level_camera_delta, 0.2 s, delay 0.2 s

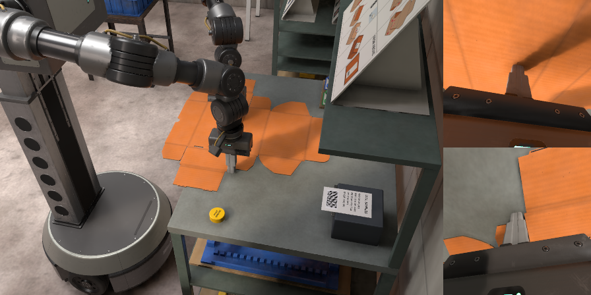R -10 892 889, 0 100 -2, -97 0 25, 0. L -23 889 1089, -5 97 -25, 97 -1 -25, 0. Base. Camera 1725, -3 67 74, 100 4 0

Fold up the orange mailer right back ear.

R504502501500500500500 L503502500500500500510 B500500501
